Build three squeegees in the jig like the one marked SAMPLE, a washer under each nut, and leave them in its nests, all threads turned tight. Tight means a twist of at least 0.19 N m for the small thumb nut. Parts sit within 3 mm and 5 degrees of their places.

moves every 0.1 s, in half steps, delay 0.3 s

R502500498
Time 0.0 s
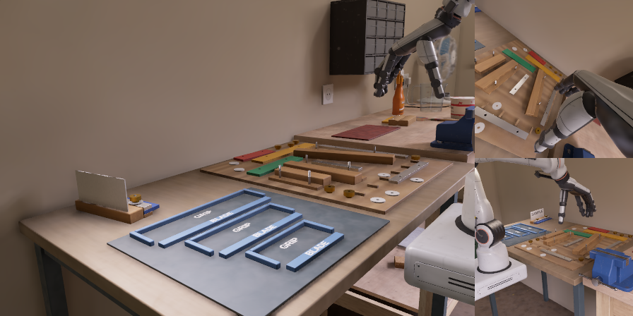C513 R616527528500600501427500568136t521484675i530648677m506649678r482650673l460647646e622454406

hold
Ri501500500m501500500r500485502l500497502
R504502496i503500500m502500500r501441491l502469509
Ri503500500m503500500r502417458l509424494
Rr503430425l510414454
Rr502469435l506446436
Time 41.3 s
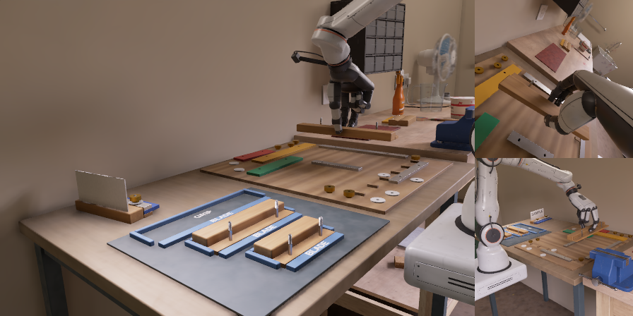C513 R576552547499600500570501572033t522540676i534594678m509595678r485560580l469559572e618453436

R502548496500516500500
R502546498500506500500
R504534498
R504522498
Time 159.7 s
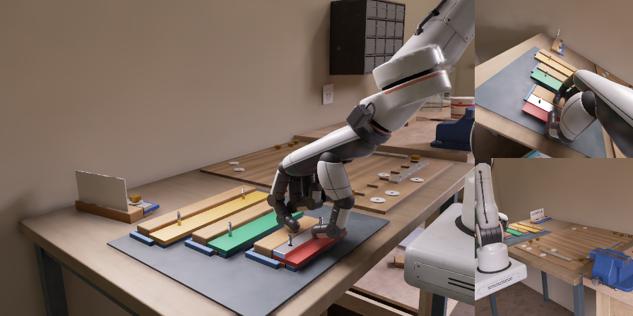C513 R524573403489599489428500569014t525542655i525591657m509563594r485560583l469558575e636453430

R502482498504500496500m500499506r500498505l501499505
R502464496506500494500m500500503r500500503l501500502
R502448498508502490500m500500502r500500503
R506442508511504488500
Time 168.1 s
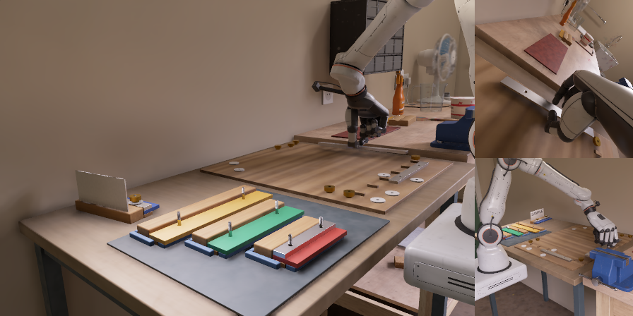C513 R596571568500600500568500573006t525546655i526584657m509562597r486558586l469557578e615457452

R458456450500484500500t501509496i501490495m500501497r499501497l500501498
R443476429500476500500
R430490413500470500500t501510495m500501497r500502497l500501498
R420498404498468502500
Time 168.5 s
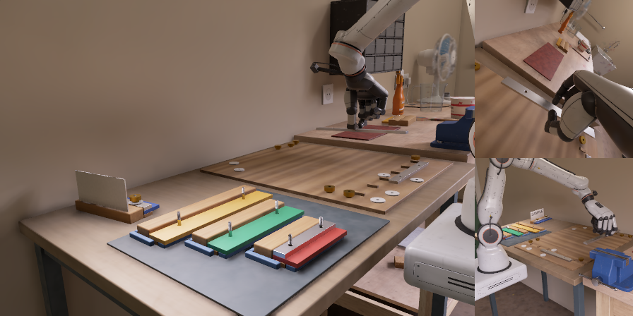C513 R592557564501600500564499577006t525546655i526584658m509563593r486559583l470558575e618454442

R418500402498466502500
R418502402498466502500
R418502402496466502500
R416500402496466502500
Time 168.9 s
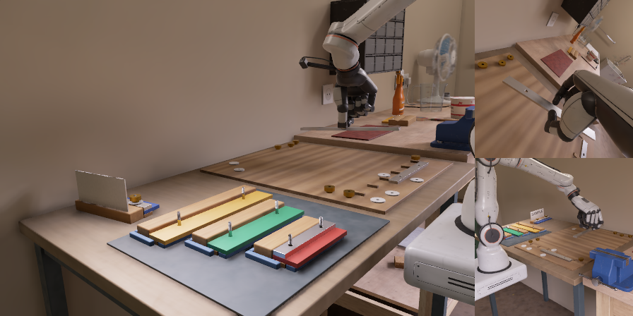C513 R576555545501600501545498589007t525546655i525584658m509564590r486561580l469559573e624452428

R416500402496466502500
R418502402496466502500
R418502400496464502500
R416500400496464504500
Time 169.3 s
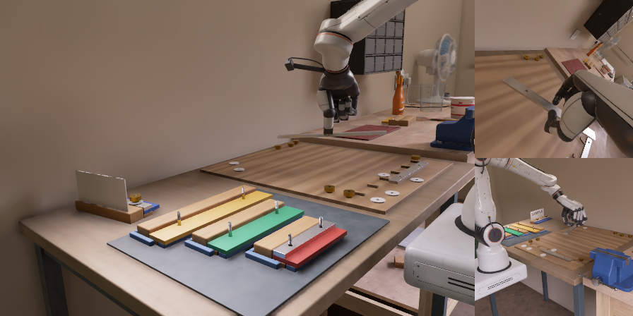C513 R558555524501600502521498598007t525546655i525584658m509564590r486561580l469559573e630452421

R416500400496466504500
R416502402496466502500
R416502402496464502500
R416502400496464502500
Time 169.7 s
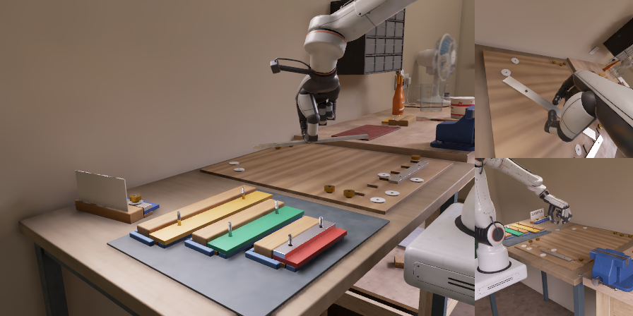C513 R539555503501600502495498600007t525546655i525584658m509564590r486561580l469559573e634452421

R416500398496466502500
R416502400496466502500
R416502402496464502500
R418504402496464502500
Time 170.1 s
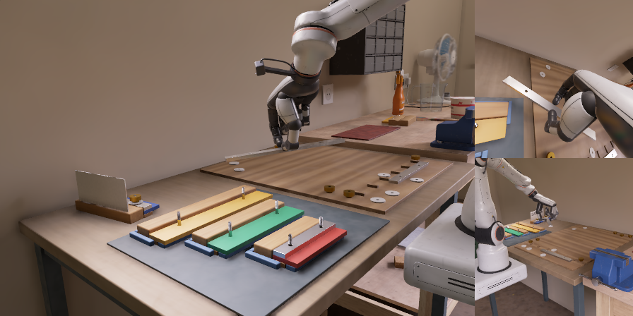C513 R521555482501600502470499595007t525546655i525584658m509564590r486561580l469559573e631452424

R416502400496466502500
R418504402496466502500
R424508409496468504500
R437518423496474504500
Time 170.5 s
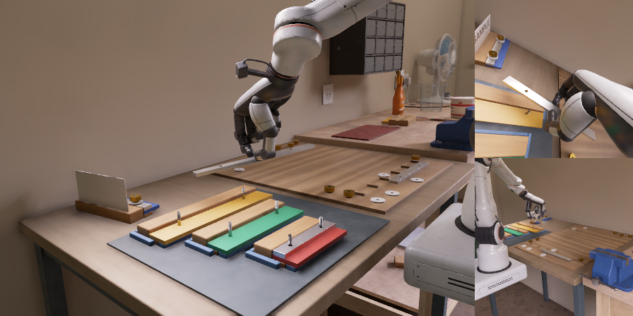C513 R503556461502600502446499584007t525546655i525584658m509564590r486561580l469559573e622452425

R452530442498480502500
R470540463498486502500
R487544481
R498538494
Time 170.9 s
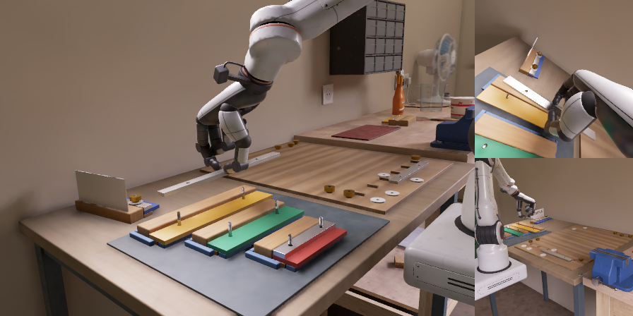C513 R487558443501600501430500571007t525546655i525584658m509564590r486561580l469559573e611453424

R502524498
R504512500
hold
hold
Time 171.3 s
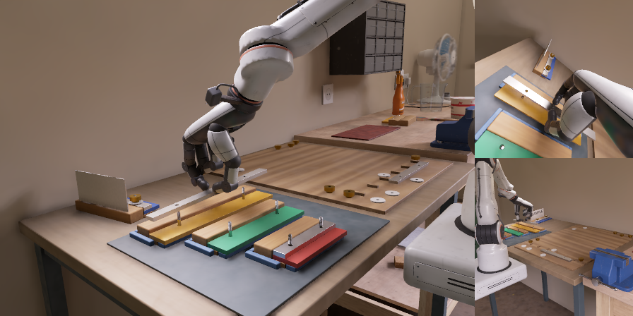C513 R484566440501600501427500568007t525546655i525584658m509564590r486561580l469559573e607454423

hold
hold
hold
hold
hold
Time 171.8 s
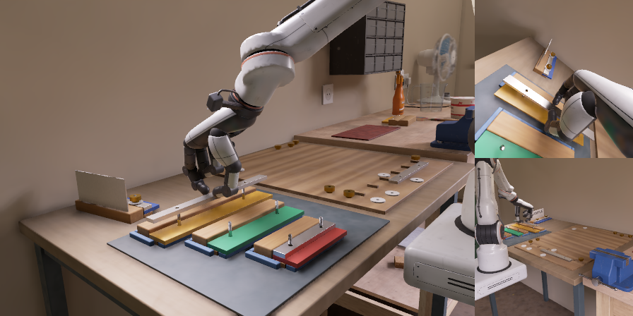C513 R484567440500600500427500568007t525546655i525584658m509564590r486561580l469559573e607454423

hold
R502500500500496502500
R502500502500494504500
R502502502502494504500
R504504500502494504500
R504506500
R504508500
R504510498
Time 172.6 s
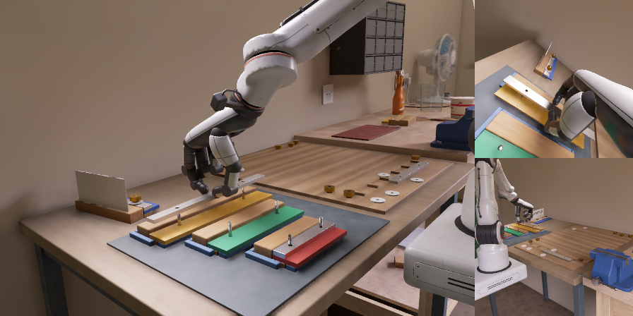C513 R483567440498600501424498565007t525546655i525584658m509564590r486561580l469559573e608454423

R504510498
R504508498
hold
hold
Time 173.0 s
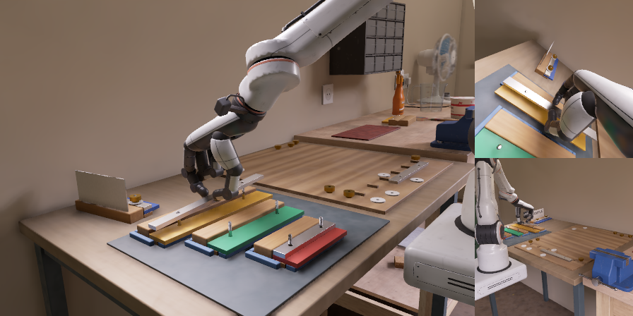C513 R483569441497600501423497564007t525546655i525584658m509564590r486561580l469559573e607454424

hold
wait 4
R506508498
R506516498t500507497i502492497
R504520500t500503499i501497499
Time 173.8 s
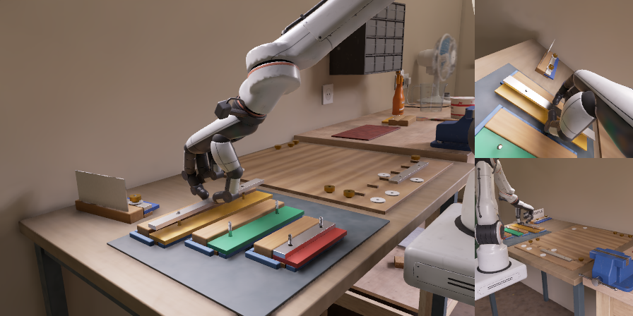C513 R483570441497600501423497564007t525546655i525584658m509564590r486561580l469559573e607454423

R502516500t500499500i500501500
R504512498t500499500i499502500
Rt500498500i499503500
Rt500497500i499504500
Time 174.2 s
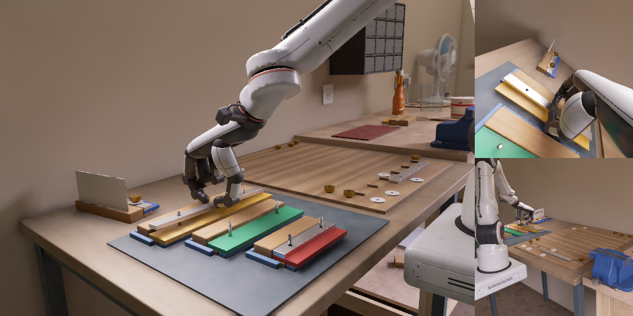C513 R483573441497600501423498564007t525546655i526584658m509564590r486561580l469559573e605454423

Rt500494500i499508500m500499502r500499502l500499502
Rt500497500i499509500m500499508r500500505l500500504
R504500498i499507499m500497511r500499506l501497507
R504492498m500499510r500495506l501499504
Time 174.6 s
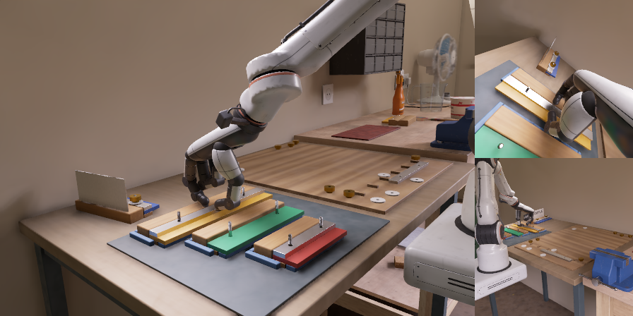C513 R483573441497600501423497564012t525543655i525588657m509564590r486561580l469559573e605454423

R504480498t499501499i500500499m500500507r500496506l501497505
R502460500498500498500i500497500m500500504r500499506l501498504
R504444500498502496500m500500503r500501505l501498504
R514438505500508496500r500500503l501500503
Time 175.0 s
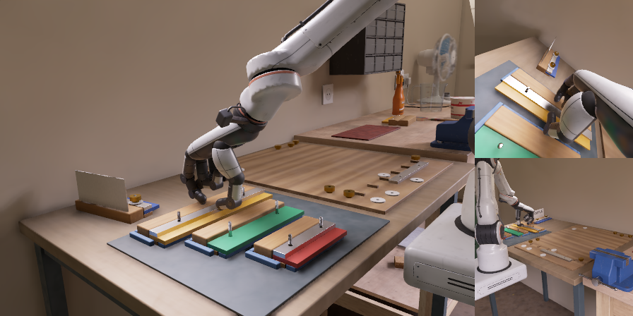C513 R484571441497600501423497564016t525541655i524595656m509562602r486556588l469557580e606454423

R528440509500518498500t500499500i500501500r500500502
R547458520498532498500i500501500
R565474529500546498500
R581490536500556496500
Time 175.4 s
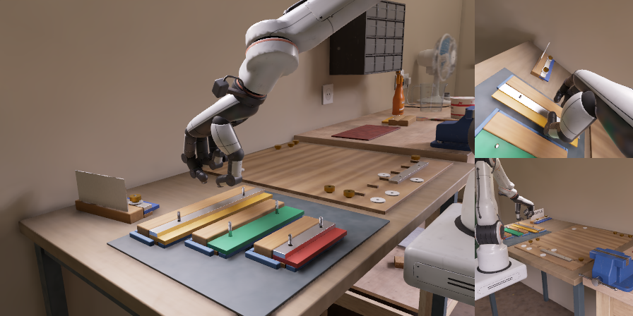C513 R486559442499600500428499569014t524542654i524592657m509562605r486557593l470555584e613453424

R592498540500562496500
R594502544502566498500
R594502544502566496500
R594502544500566496500
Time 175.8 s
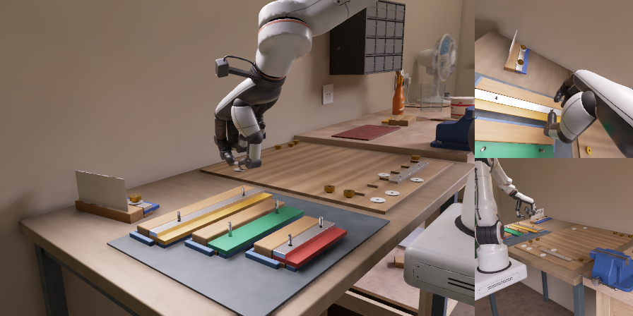C513 R502555450499600499461501592015t524541654i524593657m509562605r486557594l470555585e620452424

R594502544500566496500
R596502544502568494500
R594502544502566494500
R594502544502566496500
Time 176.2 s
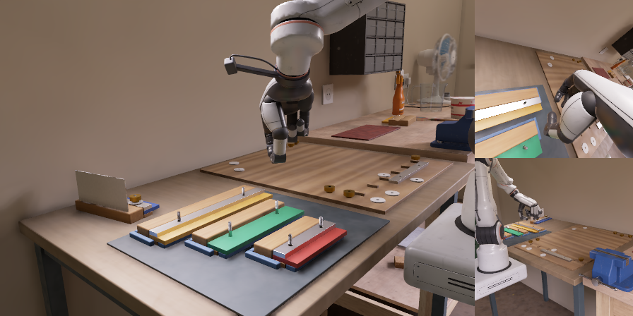C513 R522555460498600499510501600015t524541654i524593657m509562605r486557594l470555585e625452424

R594502544502566496500
R596502544500568496500
R596500544500568496500
R596500546502566496500
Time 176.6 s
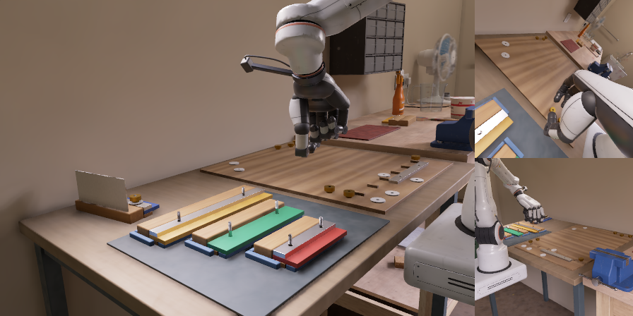C513 R542555470498600499556501583015t524541654i524593657m509562605r486557594l470555585e628452424

R594502546502566494500
R596502546500568494500
R594502546500566496500
R596500546502568496500
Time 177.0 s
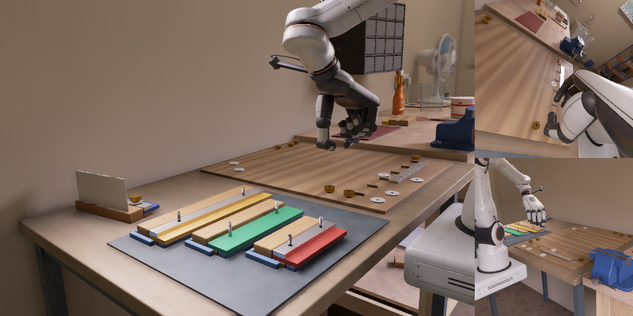C513 R562555479499600499589502546015t524541654i524593657m509562605r486557594l470555585e629452423

R598500546502568496500
R596502546502566496500
R596502544500566496500
R596502544500566494500
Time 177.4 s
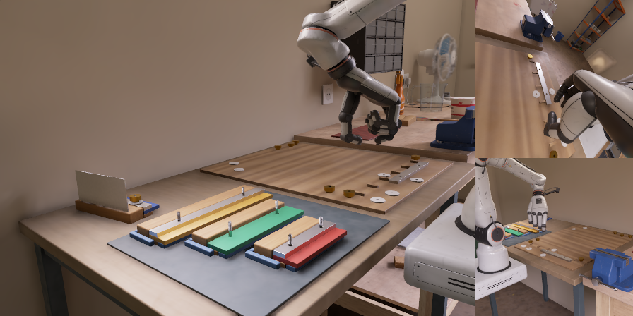C513 R581555489498600499600502497015t524541654i524593657m509562605r486557594l470555585e629452423

R592506544502564494500
R580518538500554496500
R565530529500542496500
R543546518502526496500
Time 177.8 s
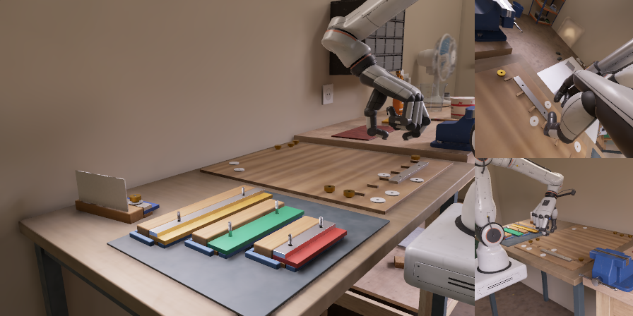C513 R601555499499600499587501450015t524541654i524593657m509562605r486557594l470555585e625452427

R526558509502514496500
R512558501502506498500
R504548498
R504530498
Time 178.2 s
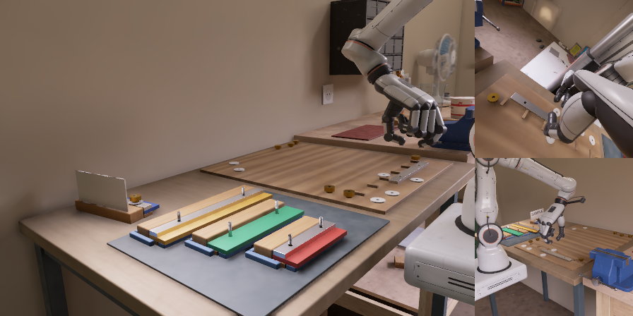C513 R610564504500600499574499432015t524541654i524593657m509562605r486557594l470555585e622453435

R504516498
R502506498
hold
hold
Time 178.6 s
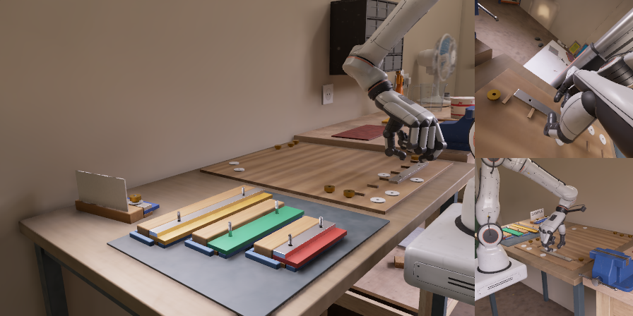C513 R611572504500600500573500432015t524541654i524593657m509562605r486557594l470555585e621453438

hold
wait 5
R502510498
R502520500
R502528500500498502500
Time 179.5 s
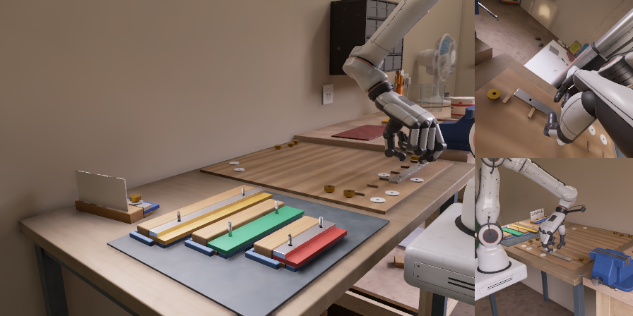C513 R611572504500600500573500432015t524541654i524593657m509562605r486557594l470555585e621453438

R502528498
R504522498
R502514498
hold
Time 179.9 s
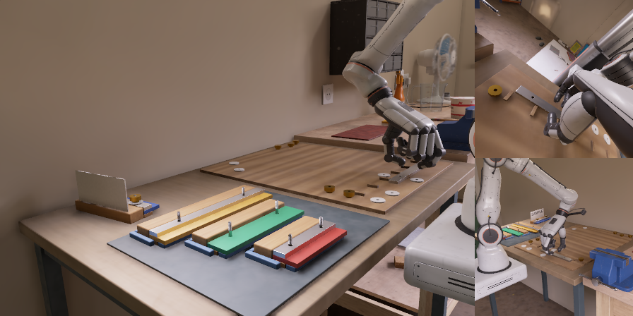C513 R610577504500600500574500432015t524541654i524593657m509562605r486557594l470555585e619454441

hold
Rt500503500i500497500
Rt500505500i500495500
hold
Ri500495500
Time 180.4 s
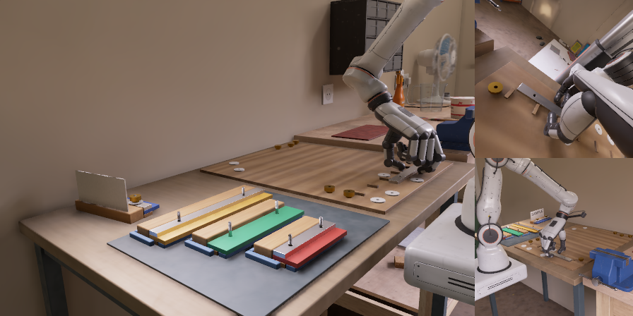C513 R610579504500600500574500432015t524541654i524593657m509562605r486557594l470555585e619454442

Ri501495500
Rt500501501i501495500
Rt500502501i501495500
Rt500499500i500500499
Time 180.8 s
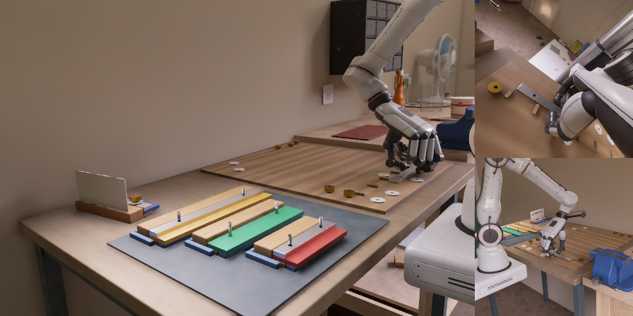C513 R610579504500600500574500432008t524546654i525588657m509562605r486557594l470555585e619454442

Rt500502499i500497498m500500499r500500499l500500499
Rt500503498i500496498m500500496r500500496l500501497
Ri501495498m500500495l500500496
Rt501503499m500500496r500500496l501501496
Ri501495498m500500496r500501497
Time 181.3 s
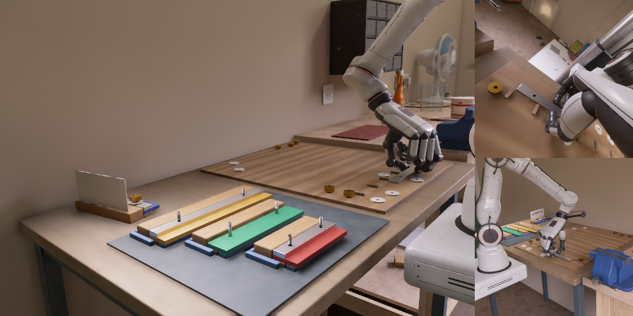C513 R610578504500600500574500432006t524546655i525585657m509562604r486557593l470556583e619454442

Rt501505498m500500496r500501497l500501497
Ri501494498m500500496r500501497l500501497
Rt501506498m500501496r499501496l500501497
R502498498i501493497m500501497l500501497
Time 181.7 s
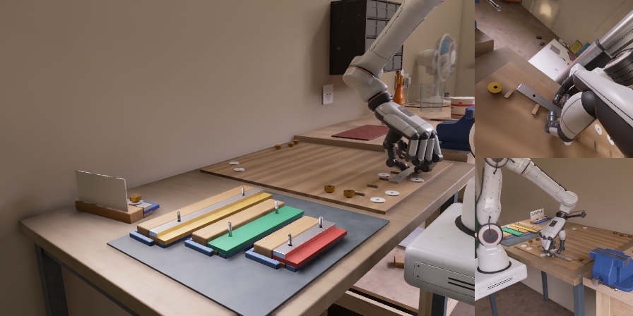C513 R610578504500600500574500432006t524546655i526585657m509562599r486557588l470557580e619454442

R502494500t501507497i501492497m500501497r499501497
R502484498t501509496i501491496m500501497r500501497l500501498
R504472498
R504454498m500500497r500501497l500501498
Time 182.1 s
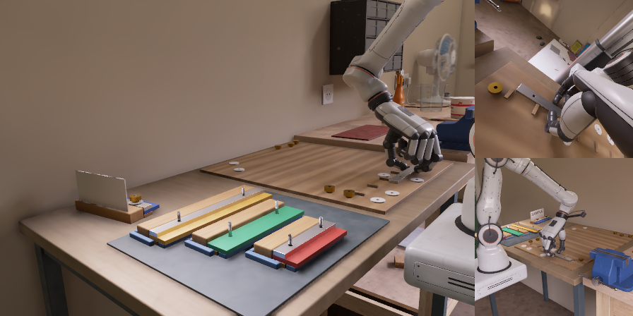C513 R610578504500600500574500433006t525546655i526584657m509563593r486559584l469558575e619454441

R502440498
R496432496500498500500
R490434490500490498500m500501499r500502499l501500499
R475448479500478498500
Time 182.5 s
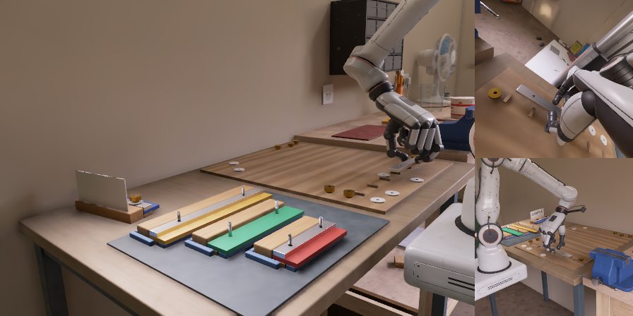C513 R610568504499600500574501433006t525546655i525584657m509563590r486560581l469559573e622453436

R459462466500466498500
R444480454498452498500
R434492445498442500500
R428500441500440500500
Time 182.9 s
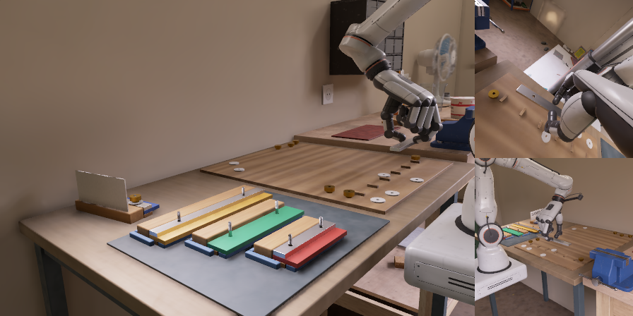C513 R605556500500600501583501445007t525546655i525584657m509564589r486561580l469559572e625452427

R427500441500438502500
R427500441498436502500
R427500441498436502500
R427500439498436504500
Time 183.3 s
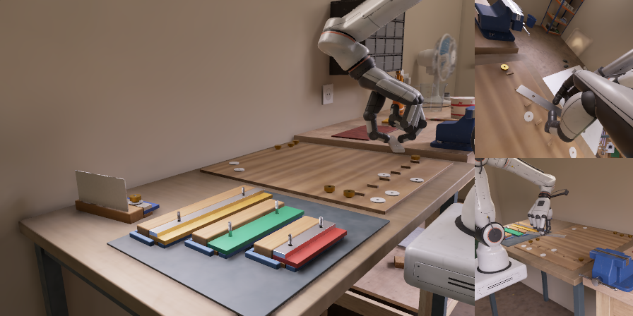C513 R590555488501600501599499487007t525546655i525584657m509564589r486561580l469559572e631452420

R425500439498438504500
R427500441498438502500
R427500441496436502500
R427500441496436504500
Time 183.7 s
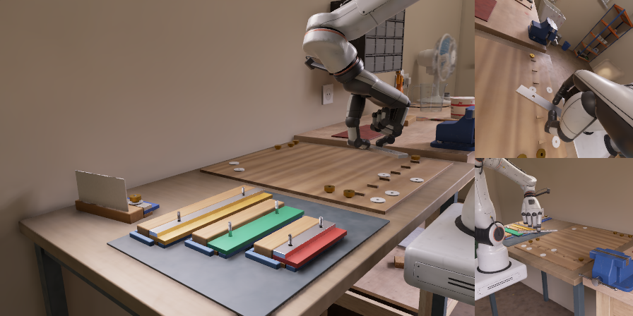C513 R573555475501600501594499535007t525546655i525584657m509564589r486561580l469559572e636452421

R426500443498438504500
R427500441498438504500
R427500439496436504500
R427500441496436504500
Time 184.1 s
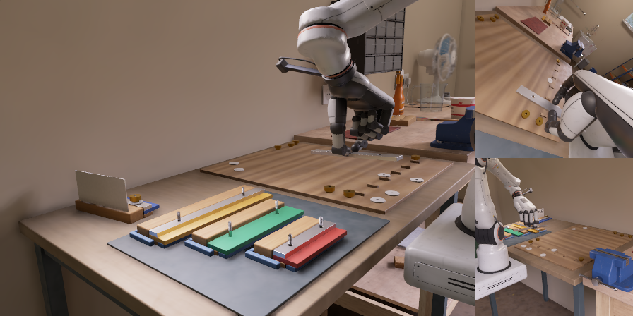C513 R557555463501600501567498574007t525546655i525584657m509564589r486561580l469559572e636452424

R427502441498436504500
R425502441498436502500
R425500441496436502500
R426498443496436504500
